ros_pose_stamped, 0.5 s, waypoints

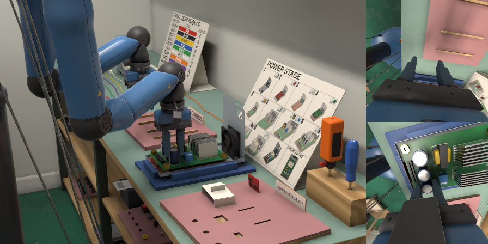R 374 -20 82, 0 0 -100, 100 -1 0, 28. L 368 252 137, 0 0 -100, 100 0 0, 50. Base. Camera -138 -1462 704, 33 88 -33, 93 -36 -3
right_pose: {position: {x: 0.3737, y: -0.0200, z: 0.0818}, orientation: {x: -0.711, y: -0.703, z: 0.001, w: 0.001}}
right_gripper: {position: 0.0284}
left_pose: {position: {x: 0.3676, y: 0.2517, z: 0.1370}, orientation: {x: -0.707, y: -0.707, z: 0.000, w: 0.000}}
left_gripper: {position: 0.0501}
base: {forward: 0.0000, left: 0.0000, turn_left: 0.000}

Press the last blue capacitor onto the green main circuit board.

right_pose: {position: {x: 0.3737, y: -0.0207, z: 0.0697}, orientation: {x: -0.708, y: -0.707, z: 0.000, w: 0.001}}
right_gripper: {position: 0.0164}
left_pose: {position: {x: 0.3685, y: 0.2518, z: 0.1366}, orientation: {x: -0.707, y: -0.707, z: 0.000, w: 0.001}}
base: {forward: 0.0001, left: -0.0001, turn_left: 0.000}
